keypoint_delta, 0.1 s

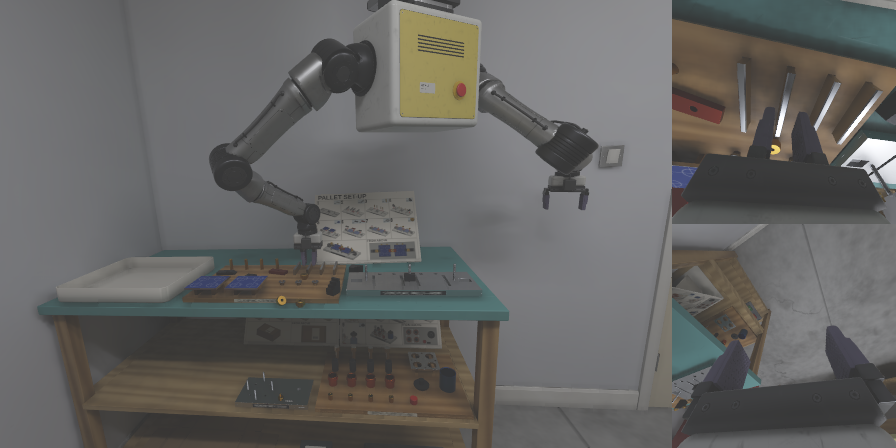R 781 190 1085, -1 100 0, 93 1 -37, 94. L -111 352 1087, 0 100 0, 99 0 -10, 24. Base. Camera 1228, -1 20 98, 100 4 0

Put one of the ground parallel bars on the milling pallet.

R500500501500500499500500499 L498513510501500499501500499
